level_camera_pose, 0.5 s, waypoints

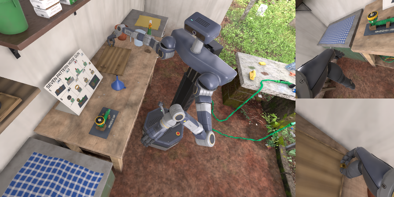R -285 940 1375, 0 100 0, -96 0 28, 13, tips 15 32 125, 24 59 126, 6 61 125, -10 41 58, -21 40 52. L 111 809 325, 0 100 0, 86 0 50, 96, tips 15 12 123, 21 -106 124, 4 -106 125, -13 -107 122, -28 -104 102. Base. Camera 982, 9 80 59, 99 -11 0
R429735594500600500404500528013t500500500i500500500m500500500r500500500l500500500 L528702331500600500586500550096t500500500i500500500m500500500r500500500l500500500 B500500500

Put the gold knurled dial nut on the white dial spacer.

R432717585500600500404500528001t503514496i498492498m499493498r500500499l500501499
